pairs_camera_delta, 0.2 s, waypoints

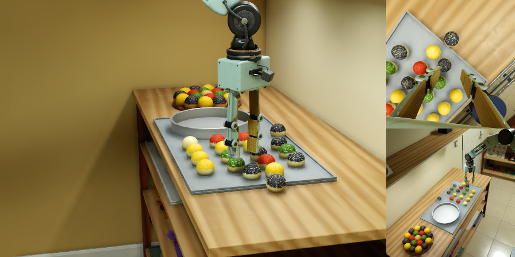R 134 48 1718, 2 96 28, -72 20 -66, 63. Base. Camera 630, -2 -96 -28

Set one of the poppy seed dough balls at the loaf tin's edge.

position x=+14 y=+5 z=+6 rotation rx=+0.1 ry=-5.1 rz=-2.2 | base forward=+0 left=+0 turn_left=+0.0
